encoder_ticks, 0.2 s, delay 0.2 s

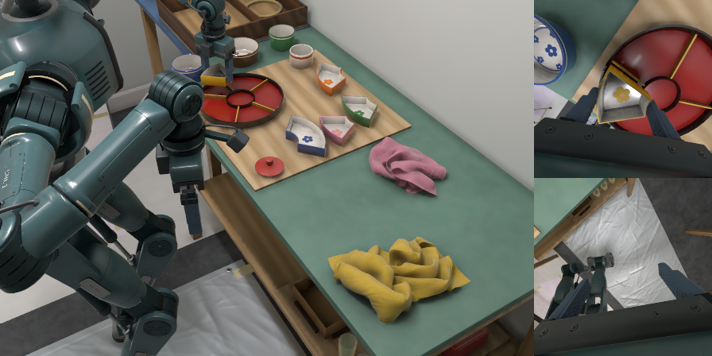R joints 150 88 -125 125 -73 109 -140, 304 -372 328, 0 0 -100, 0 -100 0, 110. L joints 77 80 -99 110 -100 71 81, 370 395 85, 0 -1 -100, 75 -66 0, 75. Torso joints 420. Base. Camera 361 -1051 994, 7 73 -68, 99 -12 -3
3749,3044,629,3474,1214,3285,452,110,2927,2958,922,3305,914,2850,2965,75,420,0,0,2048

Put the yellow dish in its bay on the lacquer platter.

3748,3046,628,3475,1212,3284,452,110,2922,2936,863,3282,891,2789,2977,61,421,0,0,2048
